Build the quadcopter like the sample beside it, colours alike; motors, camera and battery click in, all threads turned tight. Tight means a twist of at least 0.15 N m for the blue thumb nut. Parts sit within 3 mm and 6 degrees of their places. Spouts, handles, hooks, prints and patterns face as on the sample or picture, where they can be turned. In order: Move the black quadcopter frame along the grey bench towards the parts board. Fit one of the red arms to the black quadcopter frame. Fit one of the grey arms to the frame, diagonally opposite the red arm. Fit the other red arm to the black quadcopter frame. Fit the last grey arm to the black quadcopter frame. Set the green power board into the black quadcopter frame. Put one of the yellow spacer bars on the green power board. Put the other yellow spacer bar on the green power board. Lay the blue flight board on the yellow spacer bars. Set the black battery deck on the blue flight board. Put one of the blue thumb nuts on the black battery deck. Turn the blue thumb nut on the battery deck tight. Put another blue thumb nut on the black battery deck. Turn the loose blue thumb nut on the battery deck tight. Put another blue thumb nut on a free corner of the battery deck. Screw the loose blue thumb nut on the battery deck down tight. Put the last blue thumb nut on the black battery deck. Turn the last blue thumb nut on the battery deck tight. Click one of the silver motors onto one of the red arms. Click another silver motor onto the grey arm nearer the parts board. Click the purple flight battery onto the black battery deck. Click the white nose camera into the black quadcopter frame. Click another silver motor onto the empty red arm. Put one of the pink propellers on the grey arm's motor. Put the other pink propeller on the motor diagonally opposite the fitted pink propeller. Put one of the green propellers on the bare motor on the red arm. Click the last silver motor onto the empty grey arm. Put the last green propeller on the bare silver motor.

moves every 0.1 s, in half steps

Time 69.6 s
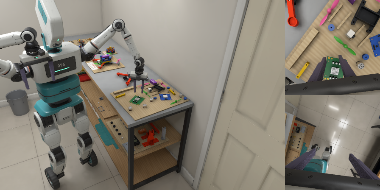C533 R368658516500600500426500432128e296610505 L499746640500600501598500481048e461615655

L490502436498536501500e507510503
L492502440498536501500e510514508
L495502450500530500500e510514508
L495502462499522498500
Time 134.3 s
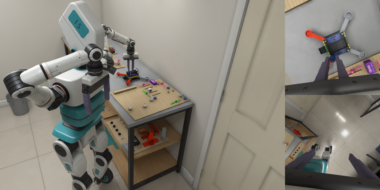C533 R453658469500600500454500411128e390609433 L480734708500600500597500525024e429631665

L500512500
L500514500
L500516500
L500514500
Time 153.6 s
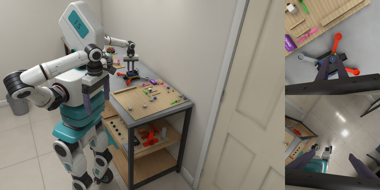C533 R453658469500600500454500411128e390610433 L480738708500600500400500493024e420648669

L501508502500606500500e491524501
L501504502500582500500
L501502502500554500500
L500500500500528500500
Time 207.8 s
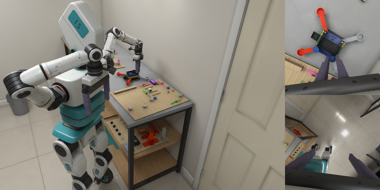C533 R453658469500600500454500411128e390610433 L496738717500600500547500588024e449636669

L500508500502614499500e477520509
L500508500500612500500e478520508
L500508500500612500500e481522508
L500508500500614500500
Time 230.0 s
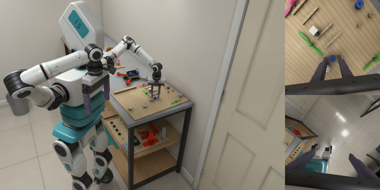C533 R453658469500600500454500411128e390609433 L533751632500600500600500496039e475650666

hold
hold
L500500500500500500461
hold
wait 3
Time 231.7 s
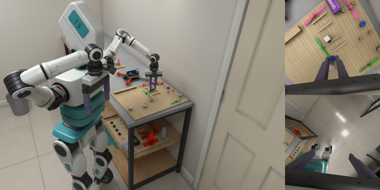C533 R453658469500600500454500411128e390609433 L527737640500600500600500509024e464639667

L443490590501462502500
L442492591501462502500
L442494591500462500500e442472494
L442494591500462500500e443480495
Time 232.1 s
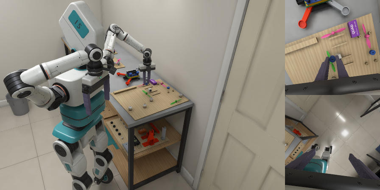C533 R453658469500600500454500411128e390610433 L513735663500600499592500540024e450629666

L442494591501462502500e451484495
L442492591501462502500e457488494
L443492590501464502500e459492494
L443492590501464502500e466498497
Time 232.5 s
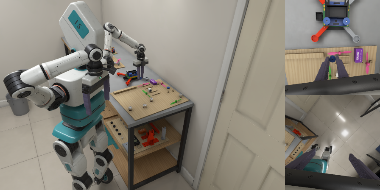C533 R453658469500600500454500411128e390610433 L500733682500600499576500564024e439627665

L442494591501462502500
L442494591500462500500
L443492590502462499500
L443492590503462501500e482514505
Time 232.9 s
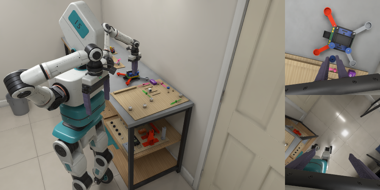C533 R453658469500600500454500411128e390610433 L487732702501600500555500584024e434628665

L444494587501462502500
L450496578501466502500
L457496568501472502500
L469496550501480502500
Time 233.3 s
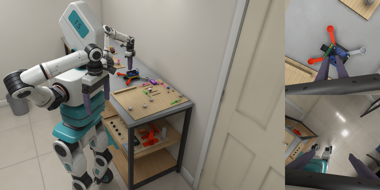C533 R453658469500600500454500411128e390610433 L477731719500600499533501594024e432632667

L478496535500486500500
L488498521502492499500
L492500510503496501500
L496500505501498502500
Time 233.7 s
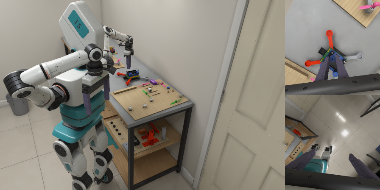C533 R453658469500600500454500411128e390610433 L474730723500600500528500596024e433634667

hold
hold
L502500499
L500500500
L492502503
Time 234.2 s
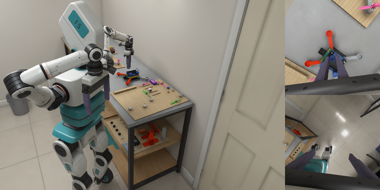C533 R453658469500600500454500411128e390610433 L474730723500600500528500596024e433634667

L485506503
L483510504
L488512504
L494514502
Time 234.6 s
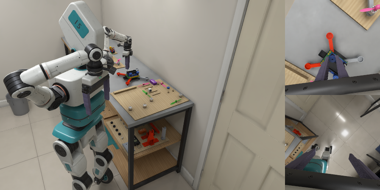C533 R453658469500600500454500411128e390610433 L471732724500600500528500596024e431635668

L498514501
L500514500
L500512500
L500514500
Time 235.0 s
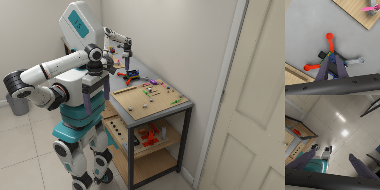C533 R453658469500600500454500411128e390610433 L471735724500600500528500596024e432636668

L500516500
L500512500
L500508500e494510502
Le494510502
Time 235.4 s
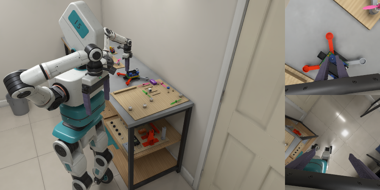C533 R453658469500600500454500411128e390610433 L471737724500600500528500596024e432637669

hold
hold
hold
L500508500500518500500
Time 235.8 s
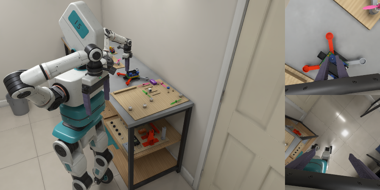C533 R453658469500600500454500411128e390610433 L471737724500600500528500596024e431638669

L500508500500538500500
L500508500500566500500
L500508500500590500500
L500508500500602500500
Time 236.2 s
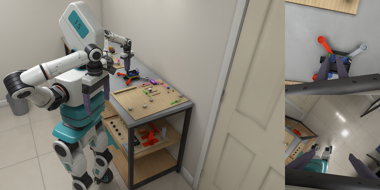C533 R453658469500600500454500411128e390610433 L471737724500600500574500567024e429640669

L500508500500604500500e481524504
L500508500500604500500e482528505
L500508500500604500500e483526504
L500508500500604500500
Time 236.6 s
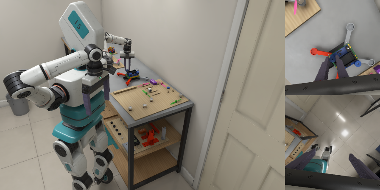C533 R453658469500600500454500411128e390610433 L471737724500600500600500496024e426644670

L500508500500604500500
L500508500500604500500
L500508500500604500500
L500508500500604500500e491524504
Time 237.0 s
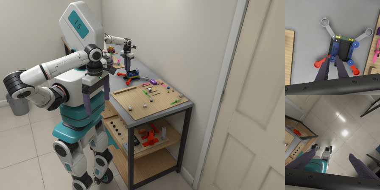C533 R453658469500600500454500411128e390610433 L471737724500600500569500428024e424647670

L500508500500604500500e493522505
L500508500500604500500e492522503
L500508500500604500500
L500508500500604500500
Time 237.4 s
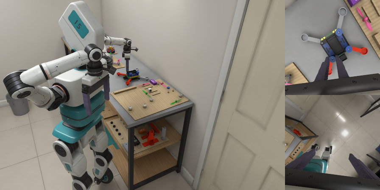C533 R453658469500600500454500411128e390610433 L471737724500600500509500400024e422651670

L500508500500604500500
L500508500500604500500
L500508500500604500500e497516502
L500508500500604500500e493520500
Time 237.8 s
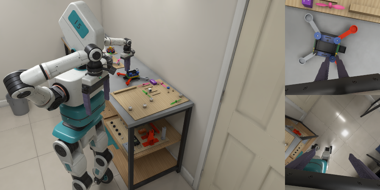C533 R453658469500600500454500411128e390610433 L471737724500600500430500429024e421654670

L500508500500604500500e496516501
L500508500500604500500e494514499
L500508500500604500500e494512499
L500508500500604500500e494514499
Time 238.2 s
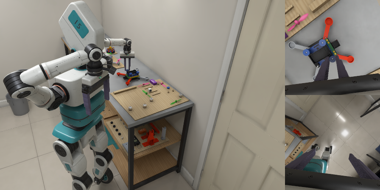C533 R453658469500600500454500411128e390609433 L471737724500600500400500498024e420656670

L500508500500600500500
L500504500500578500500
L500502500500552500500
L500502500500526500500
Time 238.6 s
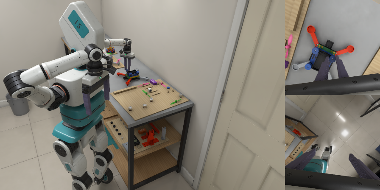C533 R453658469500600500454500411128e390610433 L471737724500600500412500547024e420657670

hold
L500500500500502500500
hold
L500500500500500500510
L500500500500500500508
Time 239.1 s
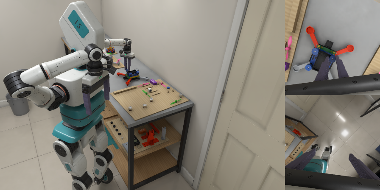C533 R453658469500600500454500411128e390610433 L471737724500600500412500548024e420657670

hold
hold
hold
hold
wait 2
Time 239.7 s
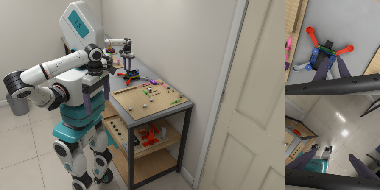C533 R453658469500600500454500411128e390610433 L471737724500600500412500548032e420657670

L501500502500454500500
L503498501500408500500
L500498500500392500500e499494498
L499500498500392500500
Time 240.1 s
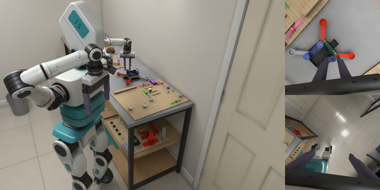C533 R453658469500600500454500411128e390610433 L471737724500600500400500496032e420656670

L500500500500392500500
L500500500500390500500
L500500500500390500500e502492499
L500500500500392500500
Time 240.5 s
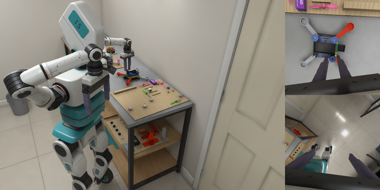C533 R453658469500600500454500411128e390610433 L471737724500600500435500424032e421654670

L500500500500392500500
L500500500500390500500
L500500500500390500500e501490497
L500500500500390500500
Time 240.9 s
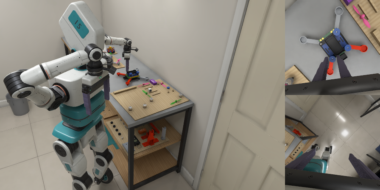C533 R453658469500600500454500411128e390610433 L471737724500600500511500401032e422651670

L500500500500390500500
L500500500500392500500
L500500500500392500500e506486498
L500500500500390500500
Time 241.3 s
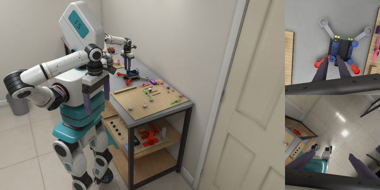C533 R453658469500600500454500411128e390610433 L471737724500600500580500440032e424647670

L500500500500390500500
L500500500500392500500e509484499
L500500500500392500500
L500500500500390500500
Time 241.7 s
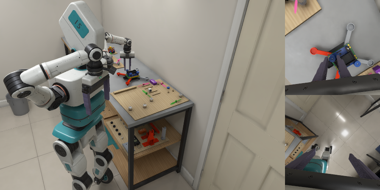C533 R453658469500600500454500411128e390609433 L471737724500600500598500518032e426644670

L500500500500390500500
L500500500500392500500e515482497
L500500500500392500500
L500500500500392500500
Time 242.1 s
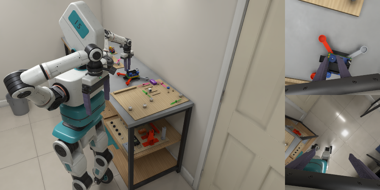C533 R453658469500600500454500411128e390610433 L471737724501600500553500585032e430639669

L502500499498390501500e522482497
L502500499498390501500
L500502500500392500500
L498502501500400500500e518484495
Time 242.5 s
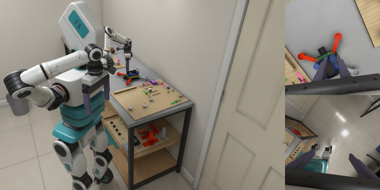C533 R453658469500600500454500411128e390610433 L471737724500600500474500597032e435634668

L500502500500436500500
L500500500
hold
L500500500500500500500
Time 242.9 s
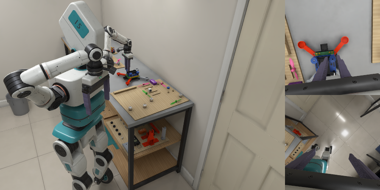C533 R453658469500600500454500411128e390610433 L471738724500600500448500586032e437633668

hold
L500500500
L500500500500500500468
hold
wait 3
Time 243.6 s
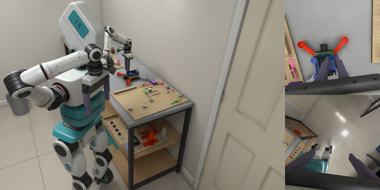C533 R453658469500600500454500411128e390610433 L471738724500600500448500585024e437633668

hold
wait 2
L500504500500518500500
L500506500500538500500
L500508500500568500500
